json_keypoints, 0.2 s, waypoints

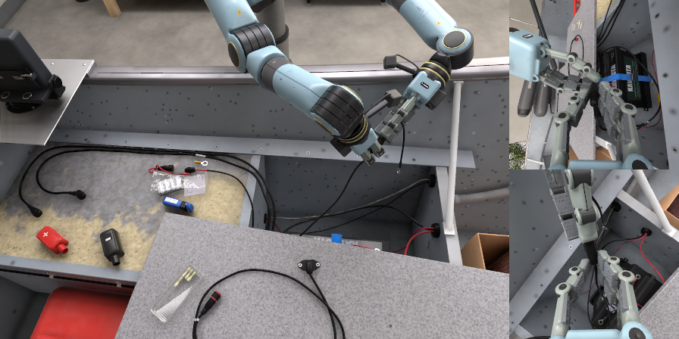R 654 -224 126, 5 47 -88, 99 -11 0, 11. L 649 -177 147, 8 -89 -45, -31 41 -86, 15. Camera 928 -654 792, -50 26 -83, 59 80 -11
{"right": {"points": [648.3, -279.7, 232.2, 639.0, -221.9, 126.3, 669.9, -225.2, 126.4]}, "left": {"points": [640.2, -70.1, 201.6, 643.9, -169.5, 132.2, 654.7, -183.7, 161.9]}}

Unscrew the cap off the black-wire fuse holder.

{"right": {"points": [648.4, -279.7, 232.7, 635.3, -221.2, 127.0, 674.1, -225.4, 127.0]}, "left": {"points": [640.5, -69.6, 201.7, 646.1, -171.7, 138.2, 652.5, -180.2, 155.6]}}
